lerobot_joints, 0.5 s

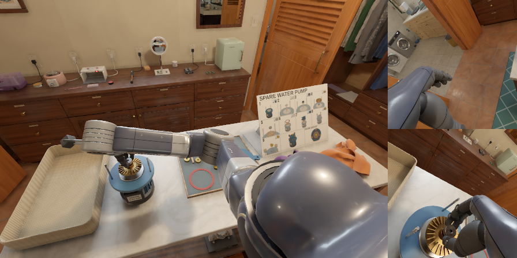R joints 27 67 -71 93 29 -110 88, 533 -149 187, 1 1 -100, 74 -67 0, 17, tips 15 29 125, 24 61 125, 6 62 125, -10 43 56, -22 42 51. L joints 95 86 -59 113 76 -90 33, 379 443 316, 0 0 -100, -94 -35 -1, 96, tips 15 12 123, 21 -106 124, 4 -106 125, -13 -107 122, -28 -104 102. Torso joints 643. Base. Head -43 40. Camera 79 -39 660, 57 -53 -63, -68 -73 0
{"right_j1.pos": 26.9, "right_j2.pos": 67.5, "right_j3.pos": -71.5, "right_j4.pos": 92.8, "right_j5.pos": 28.9, "right_j6.pos": -110.2, "right_j7.pos": 87.7, "right_grip.pos": 18, "right_thumb_x.pos": 14.9, "right_thumb_y.pos": 29.1, "right_thumb_z.pos": 124.6, "right_index_x.pos": 24.2, "right_index_y.pos": 60.6, "right_index_z.pos": 125.3, "right_middle_x.pos": 5.9, "right_middle_y.pos": 62.2, "right_middle_z.pos": 125.2, "right_ring_x.pos": -10.0, "right_ring_y.pos": 43.2, "right_ring_z.pos": 56.1, "right_little_x.pos": -22.0, "right_little_y.pos": 41.7, "right_little_z.pos": 50.5, "left_j1.pos": 94.7, "left_j2.pos": 86.4, "left_j3.pos": -59.2, "left_j4.pos": 112.7, "left_j5.pos": 75.9, "left_j6.pos": -90.0, "left_j7.pos": 33.2, "left_grip.pos": 100, "left_thumb_x.pos": 15.0, "left_thumb_y.pos": 12.0, "left_thumb_z.pos": 123.1, "left_index_x.pos": 21.1, "left_index_y.pos": -105.7, "left_index_z.pos": 124.2, "left_middle_x.pos": 4.0, "left_middle_y.pos": -106.2, "left_middle_z.pos": 125.3, "left_ring_x.pos": -12.5, "left_ring_y.pos": -106.9, "left_ring_z.pos": 121.5, "left_little_x.pos": -28.1, "left_little_y.pos": -104.4, "left_little_z.pos": 102.2, "t1.pos": 643.4, "forward.pos": 0.0, "left.pos": 0.0, "turn_left.pos": 0.0, "pan.pos": -42.7, "tilt.pos": 40.1}

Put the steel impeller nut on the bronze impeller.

{"right_j1.pos": 23.7, "right_j2.pos": 79.2, "right_j3.pos": -82.7, "right_j4.pos": 86.0, "right_j5.pos": 44.4, "right_j6.pos": -111.5, "right_j7.pos": 109.5, "right_grip.pos": 24, "right_thumb_x.pos": 14.7, "right_thumb_y.pos": 25.6, "right_thumb_z.pos": 124.6, "right_index_x.pos": 24.2, "right_index_y.pos": 63.9, "right_index_z.pos": 125.0, "right_middle_x.pos": 6.0, "right_middle_y.pos": 65.2, "right_middle_z.pos": 125.3, "right_ring_x.pos": -10.2, "right_ring_y.pos": 42.6, "right_ring_z.pos": 55.8, "right_little_x.pos": -21.5, "right_little_y.pos": 41.3, "right_little_z.pos": 51.3, "left_j1.pos": 94.7, "left_j2.pos": 86.4, "left_j3.pos": -59.2, "left_j4.pos": 112.8, "left_j5.pos": 75.9, "left_j6.pos": -90.0, "left_j7.pos": 33.3, "left_grip.pos": 100, "left_thumb_x.pos": 15.0, "left_thumb_y.pos": 12.0, "left_thumb_z.pos": 123.1, "left_index_x.pos": 21.1, "left_index_y.pos": -105.7, "left_index_z.pos": 124.2, "left_middle_x.pos": 4.0, "left_middle_y.pos": -106.2, "left_middle_z.pos": 125.3, "left_ring_x.pos": -12.5, "left_ring_y.pos": -106.9, "left_ring_z.pos": 121.5, "left_little_x.pos": -28.1, "left_little_y.pos": -104.4, "left_little_z.pos": 102.2, "t1.pos": 643.5, "forward.pos": -0.2, "left.pos": 0.0, "turn_left.pos": 0.0, "pan.pos": -42.7, "tilt.pos": 40.1}
